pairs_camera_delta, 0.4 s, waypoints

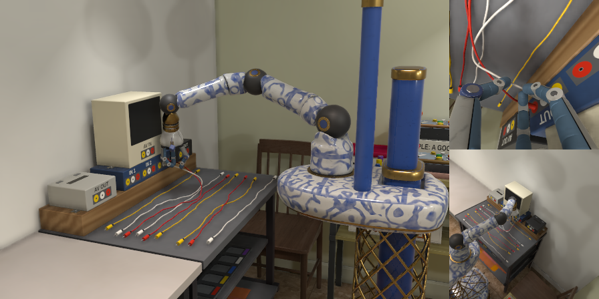R -200 56 1848, 0 88 47, -92 -18 35, 16, tips 0 -34 146, 7 2 144, -7 2 145. Base. Camera 608, -2 -97 -25

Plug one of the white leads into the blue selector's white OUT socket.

position x=-8 y=-7 z=+2 rotation rx=-0.9 ry=-4.9 rz=+9.2 grip=-14 thumb thumb_x=+0 thumb_y=+0 thumb_z=+0 index index_x=-7 index_y=+1 index_z=-4 middle middle_x=+7 middle_y=+1 middle_z=-3 | base forward=+0 left=+0 turn_left=+0.0
